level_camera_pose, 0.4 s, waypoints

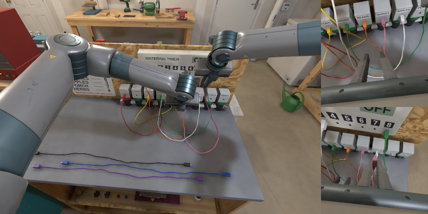R 201 398 561, 4 87 50, 100 0 -8, 13. L 88 501 504, 4 86 50, 100 0 -8, 30. Base. Head 4 44. Camera 671, 0 70 72, 100 0 0
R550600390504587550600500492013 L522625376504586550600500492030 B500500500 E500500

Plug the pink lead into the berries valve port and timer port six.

R538600405504587550600500492000 L501625375504587550600500492030
